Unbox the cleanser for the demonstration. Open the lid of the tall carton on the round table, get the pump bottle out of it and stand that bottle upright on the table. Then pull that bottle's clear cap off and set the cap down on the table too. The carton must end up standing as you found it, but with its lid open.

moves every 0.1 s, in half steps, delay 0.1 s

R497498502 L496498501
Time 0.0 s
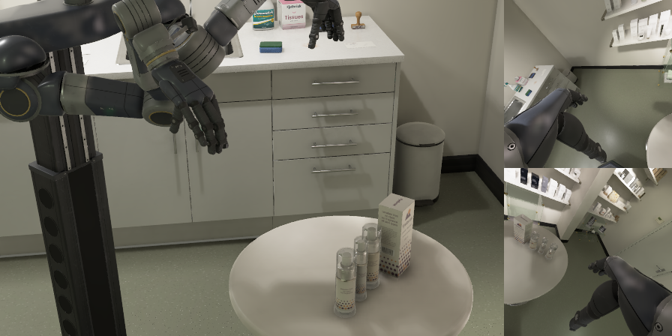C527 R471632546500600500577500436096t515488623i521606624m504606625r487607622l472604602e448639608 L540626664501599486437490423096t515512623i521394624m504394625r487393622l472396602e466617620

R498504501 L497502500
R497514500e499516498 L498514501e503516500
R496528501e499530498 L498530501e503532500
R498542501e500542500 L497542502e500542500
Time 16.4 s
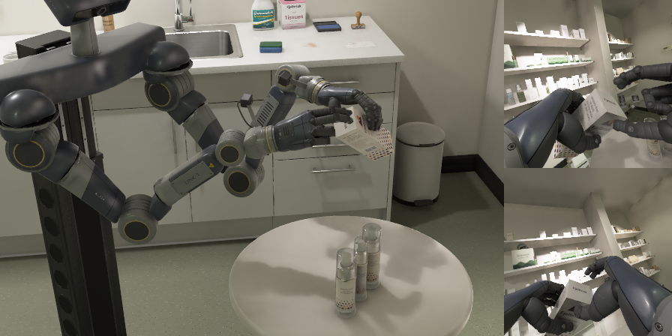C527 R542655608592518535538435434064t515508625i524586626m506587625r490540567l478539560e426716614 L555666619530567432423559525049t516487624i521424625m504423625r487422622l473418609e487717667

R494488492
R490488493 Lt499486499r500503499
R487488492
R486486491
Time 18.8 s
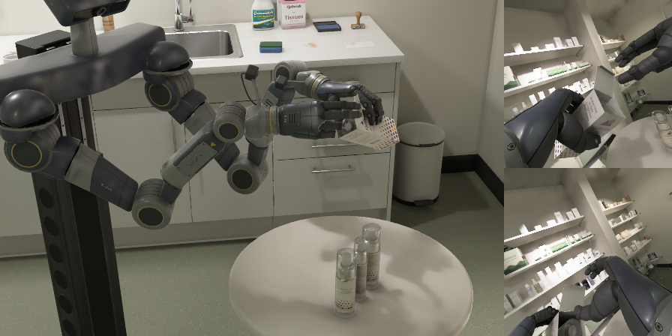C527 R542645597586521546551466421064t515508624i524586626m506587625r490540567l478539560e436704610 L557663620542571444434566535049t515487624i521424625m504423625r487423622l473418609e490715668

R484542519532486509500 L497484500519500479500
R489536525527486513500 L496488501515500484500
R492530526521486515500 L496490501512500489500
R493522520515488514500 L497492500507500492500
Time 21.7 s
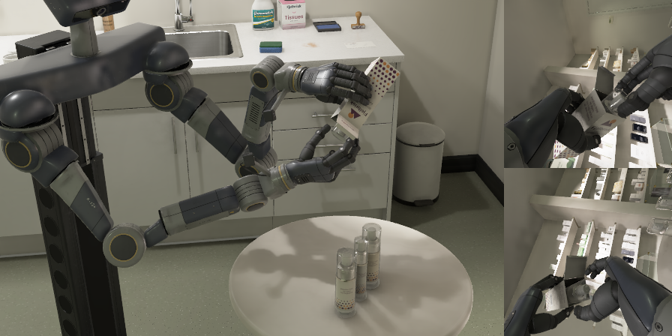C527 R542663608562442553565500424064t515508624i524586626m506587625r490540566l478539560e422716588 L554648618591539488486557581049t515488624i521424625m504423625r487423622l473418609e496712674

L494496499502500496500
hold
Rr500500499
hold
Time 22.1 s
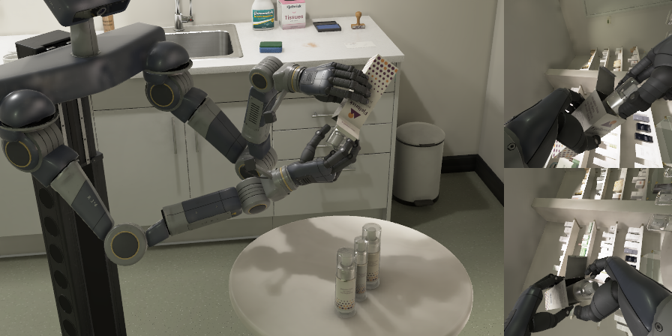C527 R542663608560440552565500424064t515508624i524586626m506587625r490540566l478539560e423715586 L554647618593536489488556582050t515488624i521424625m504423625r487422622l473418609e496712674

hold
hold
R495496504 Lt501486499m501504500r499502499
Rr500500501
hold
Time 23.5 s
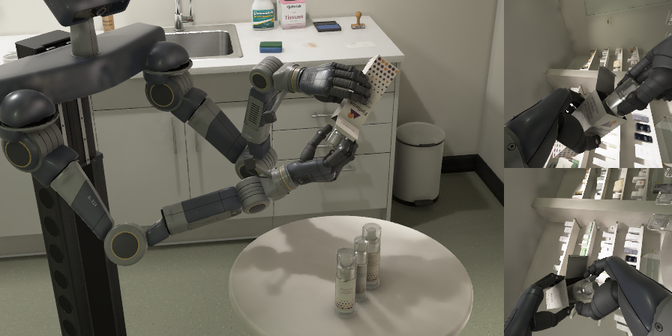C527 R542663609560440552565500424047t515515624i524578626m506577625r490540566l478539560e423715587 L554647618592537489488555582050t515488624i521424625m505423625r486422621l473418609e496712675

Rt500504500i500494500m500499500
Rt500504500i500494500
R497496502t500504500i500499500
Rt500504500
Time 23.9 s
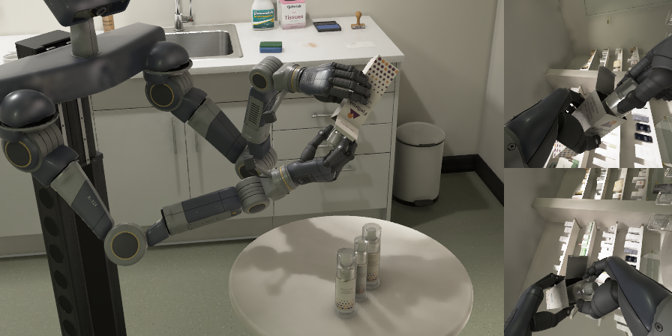C527 R542663609560440552565500424039t515520625i524572626m506575626r490540566l478539560e423715587 L554647618592537489488555582050t515488624i521424625m505423625r486422621l473418609e496712675

Rt500505499i499494499m500496499l501500499
Rt500511498i499490498m500493498r500500497l501500497
Rt501512497i499490498m500493498
R496498501t501513497i499490498m500493498r500500497l501500497
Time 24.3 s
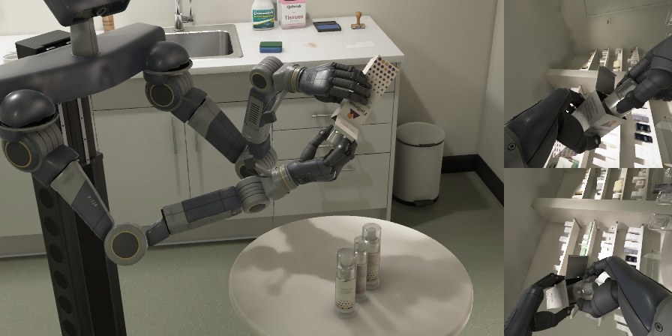C527 R542663609560440552565500424036t515522624i524572626m506574625r490540565l479539559e423715587 L554647618592537489488555582049t515488624i521424625m505423625r486422621l473418609e496712675

R494498499498502501500r500500497l501500497 L496498498500500503500
R493500498494504505500r500500497 L499502498498500507500
R492502496487508509500r500500497l500500498 L500506497492502513500
R490500493482510513500t500514497r500500497l500500498 L502512496490502520500
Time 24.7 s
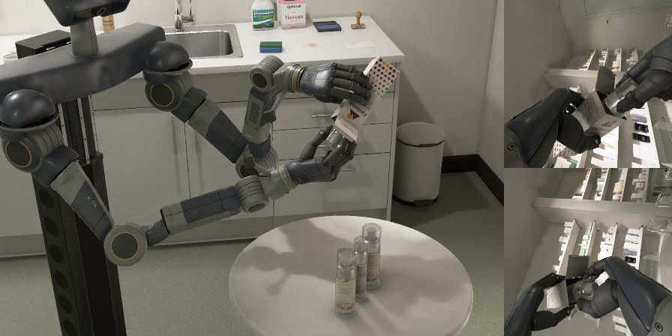C527 R542663608562442553564499423035t515522624i524571626m506573625r490540561l479539555e422716588 L554648618591539488487555582049t515488624i521424625m505423625r486422621l473418609e496711674

R487498492479510513500 L502514496488502521500
R487498492483508510500t500515497i499490498r500501498l500501498 L499510496490502517500
R488498494486506508500t501515497 L498508497492502513500
R488490497486506505500m500493499 L498506497494502512500
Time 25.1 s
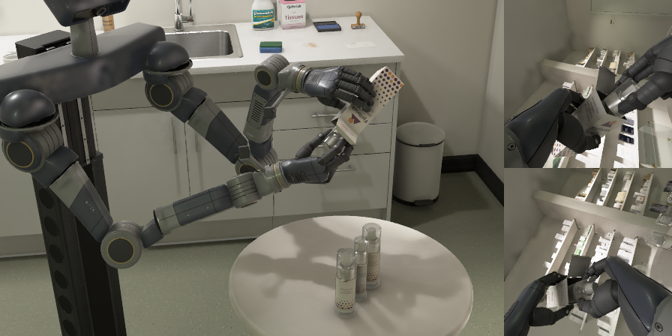C527 R541664607571455555559494420035t515522624i524571626m506573625r491540558l479540553e419721595 L555652617585550483480559578049t515488624i521424625m505423625r486422621l473418609e496711673

R488494494488506507500t501516497i498490498r499501499l500501499 L500506497494502512500
R483502490483508510500t502517496i498490498m500492498e501498596 L500510497492502516500
R478510484476510515500t502519495i498489497m499491497r500501499l500501499e498494576 L501518494488502524500
R473506477473510517500i498488497r500502499e501492552 L501522492486502528500
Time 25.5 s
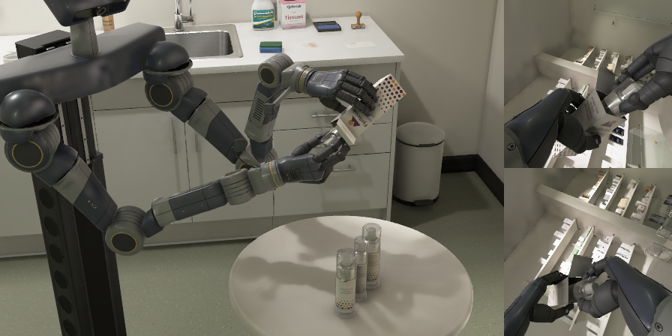C527 R539664606575466556556488418035t515522624i524571626m507573625r490541557l478541552e419722614 L556654616579558479475561575049t515488624i521424625m505423625r486422621l473418609e496710672

R471502474471508519500 L500522490486504528500
R470498472470508520500m500492498 L500522490486504528500
R469494475469508518500 L500522490484502529500t503485499r501502500
R469492478469506518500 L498524491484502529500
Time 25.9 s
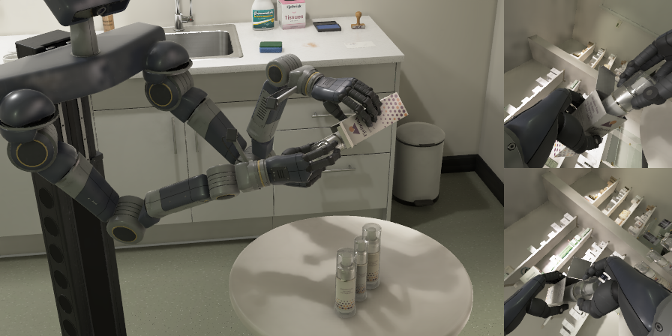C527 R534666600582489556553478418035t515522624i524570626m506573625r490543556l478542551e419721622 L556660614564571470464562569049t515488624i521424625m505423625r486422621l473418609e495710670

R471488477469504518500 L498524491486504528500
R471484477469502518500 L497524490487504529500
R469482478470500517500 L496524488487504529500
R470480480469500518500 L495524489486502528500
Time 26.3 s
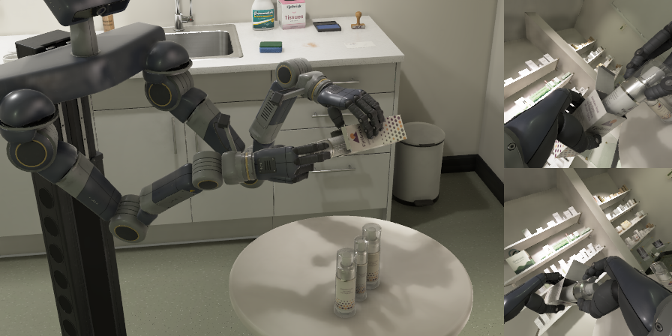C527 R528665595584514552554466423035t515522624i524570626m506573625r490543556l478542551e421719620 L556667612546579460452560564049t517487625i521424625m505423625r487422621l473418609e494711668

R473476480469500518500 L495524489486502528500
R475472483469498518500 L493524488484504529500t500486498m499504499
R478470484470496520500 L493526488485504531500
R482470486471494519500 L492526489487504529500
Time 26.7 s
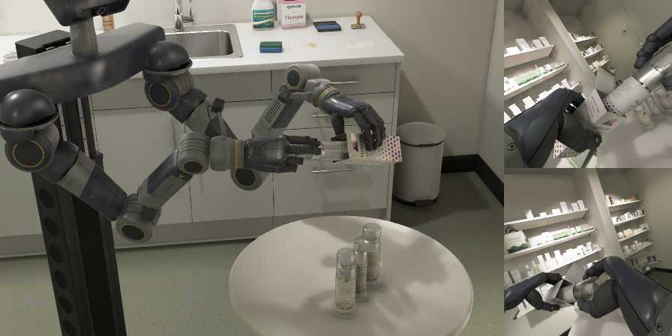C527 R523662591581537546559457432035t515522624i524570626m506573625r490543556l478542551e426715615 L554672608527582450441556558049t517487625i521424625m505423625r487423621l473418609e492712667

R483468487471494519500 L491524487486502528500
R487466489471494521500 L489524485486502528500
R491464492471492521500 L489524485486504528500
R495466496473492520500 L488524487486504528500
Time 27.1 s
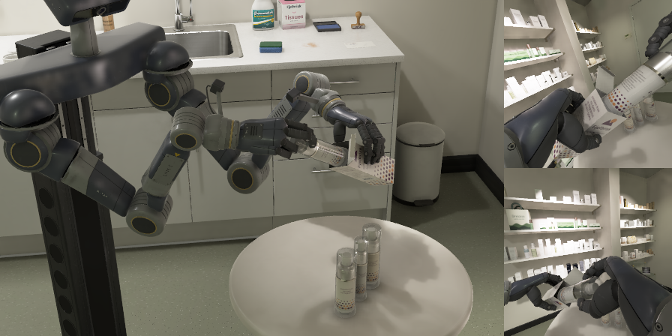C527 R520656588572558539568453445035t515522624i524570626m506573625r490543556l478542551e435706608 L552678605508580440431547554049t517487624i521424625m504423625r487423621l473418609e490714666

R499468498474490522500 L487524485486504528500
R504468499474490522500 L487522485486504528500
R507468500475490521500 L487522485486504528500t499486498r500502500
R504478505478488521500 L498520477486504528500
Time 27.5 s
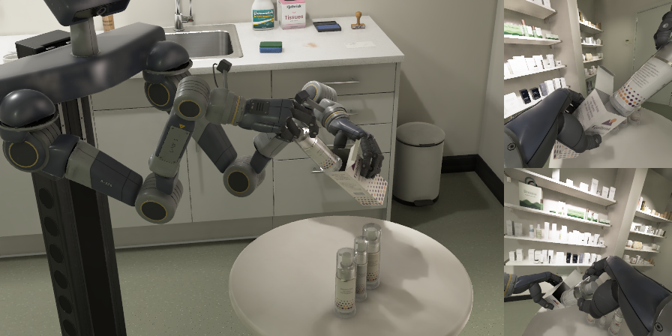C527 R520650587558576529580455460035t515522624i524570626m506573625r490543556l478542551e442693601 L550684602489572432423538552049t517487624i521424625m504423625r487423621l473418609e487716665

R498490511479486523500 L520518463486504528500
R495496514481486521500 L534516455487504527500
R493498515481488521500 L538516454487502527500
R495504516482488523500 L537516453486502528500
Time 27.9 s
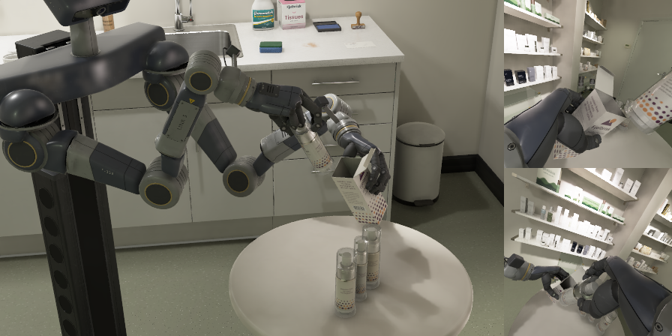C527 R520648588541589520590464475035t515522624i524570626m506573625r490543556l478542551e445682597 L553688594472560425418526551049t516487624i521424625m504423625r487423622l473418609e488714662

R496514515482486523500 L537516453486502528500
R501534514481486521500 L536520454486502528500
R507556512481486521500 L535524457486502528500
R513576511482486523500 L533526461486502525500
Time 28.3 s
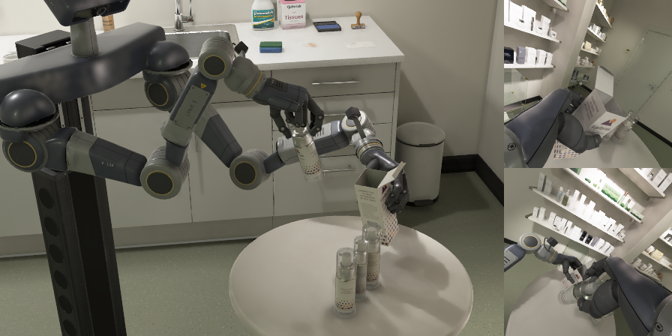C527 R520653591523597510597478488035t515522624i524570626m506573625r490543556l478542551e446676596 L561692584459544420415513551049t516487624i521424625m504423625r487423622l473418609e493707658

R514588509484488522500e496526508 L530528466488502524500
R513590508484490519500 L521526472490502520500
R512586506486490515500 L513518481493500515500
R507580502490492510500 L505510489496500508500t498486499m501504500
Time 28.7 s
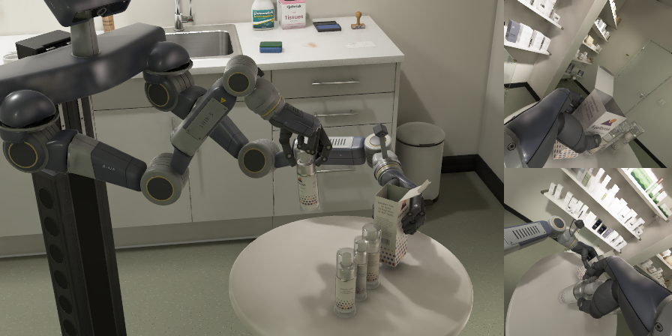C527 R523671593506600498600494500035t515522624i524570626m506573625r490543556l478542551e445681598 L568697576450528418415502553049t516487624i521424625m504423625r487423622l473418609e498698656

R501574502495496506500
R498562501
R497546500
R496528501
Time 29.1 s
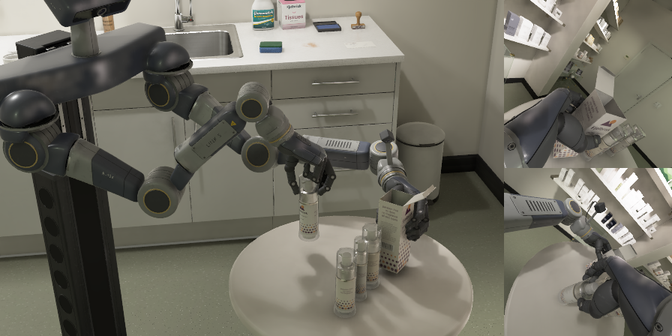C527 R524688593501600494600500504035t515522624i524570626m506573625r490543556l478542551e443690598 L569699574449524418415500553049t515487625i521424625m505423626r487422622l473418609e500695656

hold
hold
hold
hold
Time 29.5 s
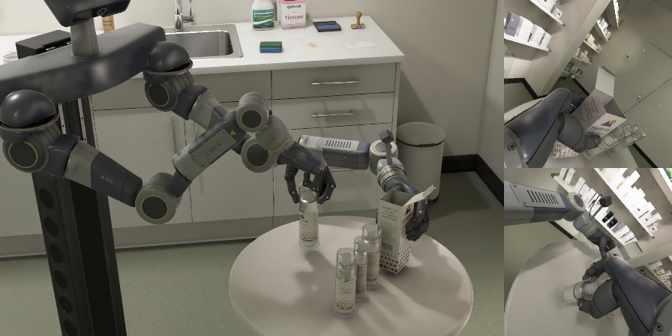C527 R524692593501600494600499503035t515522624i524570626m506573625r490543556l478542551e441693598 L569699574449524418415500553049t515487625i521424625m505423626r487422622l473418609e500695656

Lt500486498r501503499
hold
R496500498 L496498501
R497510500 L496502501
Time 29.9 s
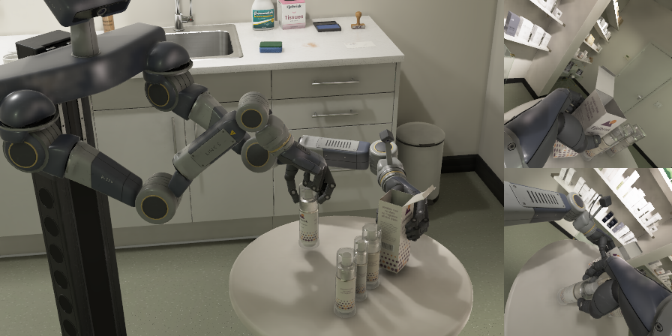C527 R524692593501600494600499503035t515522624i524570626m506573625r490543556l478542551e441693598 L569699574449524418415500553049t515487625i521424625m505423626r487422621l473418609e500695656

R497520500 L497508502
R499522498503500500500 L498510504
R499518498t502513497i499492498m500494498 L496508505497500500500t501490499i500505500m500503499r500501500
R497510500t501504500i500498500m500498500 L495504504t500497500i500501500m500501500
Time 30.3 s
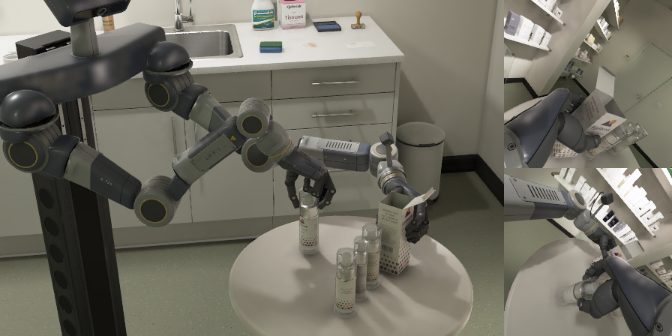C527 R525696593501600495600500503035t515522624i524570626m506573625r490543556l478542551e440695598 L570701574449524418415500553049t515487624i521424625m505423626r488422621l473418609e500695656

Rt500499500i500501500m500501500 L494500502500500500500t500501500i500499500m500499500r500499500l500499500
Rt500498500i500502500m500503500 Lt499502500i500498500m500498500r500498500l500497500
Rt500497500i500503500m500504500 L494498499t500503500i500497500m500496500r500496500l500496500
Rt500496500i500505500m500504500 Lt500504500i500495500m500495500r500495500l500495500
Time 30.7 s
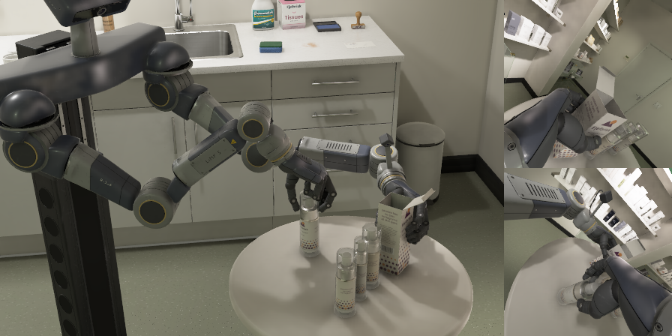C527 R525697593501600495600500503039t515520624i524572626m506575625r490543556l478542551e440696598 L570701575449524417415501553053t515489625i521422625m505422626r487421621l473417609e500696656

Rt500491500i499512500m500509500r500498503l501498503 Lt500511500i500487500m500487500r500487500l500492498
Ri499509500m500506500r500498506l500498505 Lt500509500i500487500m499488500r500488500
Rr500498506l500499504
Rr500500502l500500502 Ll500499500
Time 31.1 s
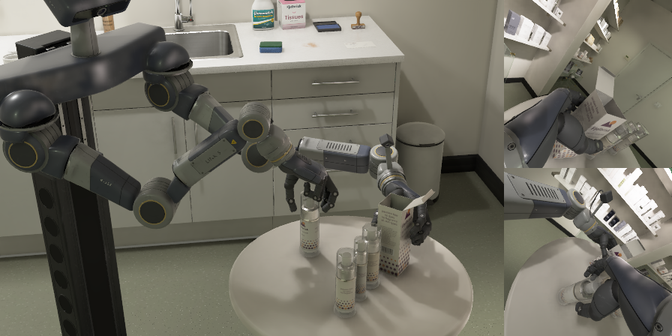C527 R525697593500600495600500503056t515512624i523583626m506583625r490541559l479540554e440696598 L570702575449524417415500553074t515499625i521410626m505410626r487409622l473408608e500696656

Rr500500503l500500502
Rr500500503 Ll500499500
Rr500500504 Lt500499500l500498499
Rr500500505l501500502 L494498502
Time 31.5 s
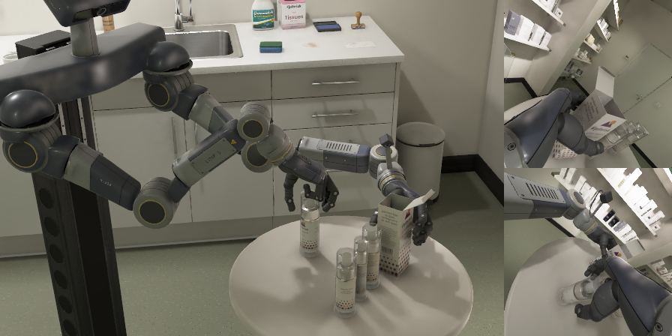C527 R525697593501600495600500503058t515510624i523583626m506583625r490540563l478540557e440696598 L569702575449524417415500553079t515500625i521407626m504407626r487406621l472407608e500696656

R497500500r500500505 L496496505
R497498500 L505494514500498500500
Rl500500501 L516492528500496500500
R497498500504502499500r499500501 L526488543500494500500l499497499
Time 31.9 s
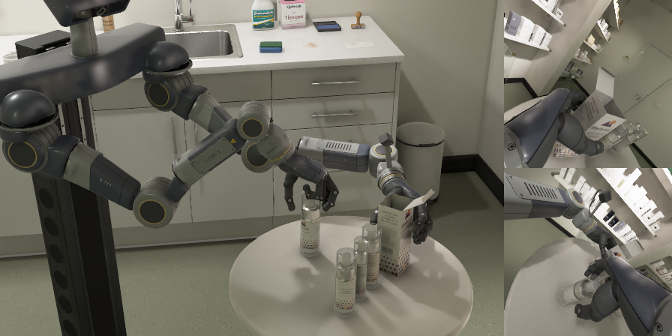C527 R525697593501600495600499503058t515510624i523583626m506583625r490540568l479539559e440696598 L570701576450524417415500552078t515500625i521407626m504407626r487406621l473408608e500696657

R497498500507504500500 L526484553502492499500
R496498498512508499500 L503486558502490499500
R496498498515512497500r500500499 L471494556503490498500
R495498496518516497500 L439502545506490498500
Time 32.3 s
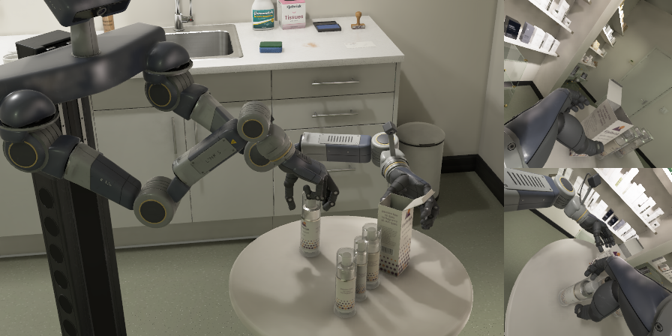C527 R525696593501600500600499500058t515510624i523583626m506583625r489540568l478539560e440696598 L575699587455524414412500547078t515500625i521407626m504407626r487406621l472405607e500699661

R495498496519516496500 L419504535506492498500
R495498496519516496500r500500499 L405508530506494498500
R495498496520516497500 L402510529506492498500
R496500498520516497500 L401512531506492498500
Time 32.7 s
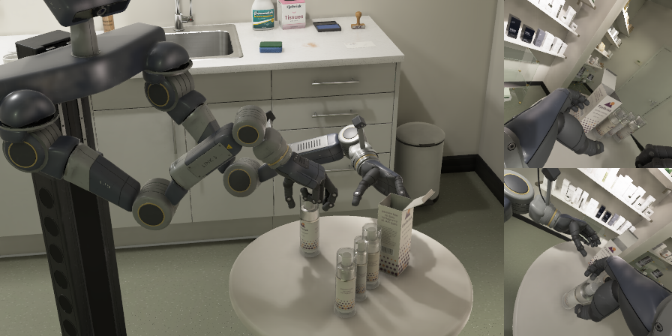C527 R525696593505599513599497488058t515510624i523583626m506583625r490540567l478539560e439697599 L560700596462529412408500540078t515500625i521407626m504407626r487406621l472405607e485717663

R496496498521518495500 L402510532508494497500
R496496498521518495500 L408508530506494498500
R495496496519516496500 L416508527506494498500
R495498496519516496500 L434508521504496499500
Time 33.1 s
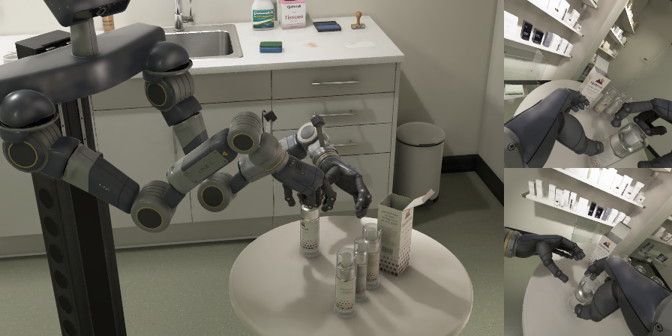C527 R525696593510596528597497475058t515510624i523583626m506583625r490540567l478539560e438699600 L540703603469535412406500533078t515500625i521407626m504407626r487406621l472405607e468730669

R496498498519516496500 L452504513503498498500
R496498498516514495500 L475502506502500499500
R496498498513510498500
R497498500507506500500
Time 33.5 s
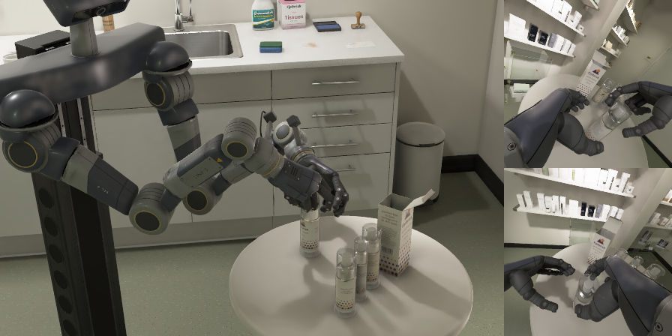C527 R524695593517590539593499463058t515510624i523583626m506583625r490540567l478539560e437702601 L530704606472537412405500531078t515500625i521407626m504407626r487406621l472405607e459734673

L497498500
hold
hold
hold
